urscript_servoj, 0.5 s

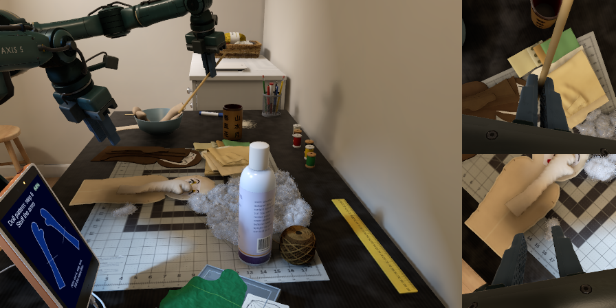R joints 106 55 -100 128 91 -63 19, 398 -121 188, 25 34 -91, 82 -57 1, 30. L joints 100 25 -86 56 77 -101 -98, 627 249 257, 16 22 -96, 80 -59 -1, 5. Torso joints 316. Camera 602 -838 450, 8 92 -39, 100 -8 1
servoj([1.8513, 0.9643, -1.7529, 2.2426, 1.5798, -1.0958, 0.3282]) # right
rq_move(185) # right
servoj([1.7482, 0.4320, -1.5022, 0.9776, 1.3444, -1.7552, -1.7071]) # left
rq_move(243) # left
set_torso([0.316])

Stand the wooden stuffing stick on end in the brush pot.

servoj([1.8498, 0.9599, -1.7529, 2.2396, 1.5789, -1.0972, 0.3299]) # right
servoj([1.8365, 0.4299, -1.7089, 0.8687, 0.9780, -1.5004, -1.8251]) # left
rq_move(254) # left
